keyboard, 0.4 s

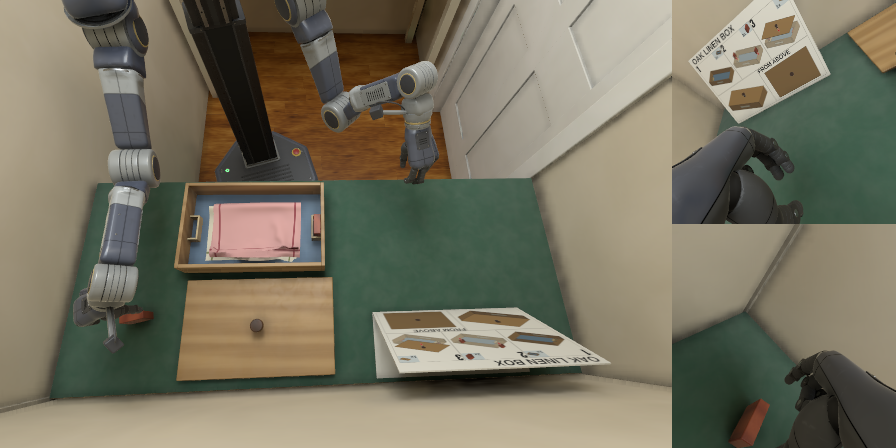R -481 811 44, 0 100 0, -96 0 -27, 55, tips 15 -1 124, 15 94 126, 6 44 74, -10 40 66, -21 39 60. L 227 762 417, 0 100 0, -32 0 95, 30, tips 15 -24 124, 24 -69 126, 6 -69 125, -10 -40 66, -21 -39 59. Base. Camera 1735, 5 94 33, 100 -5 0

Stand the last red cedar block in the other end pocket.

R> f32 w1
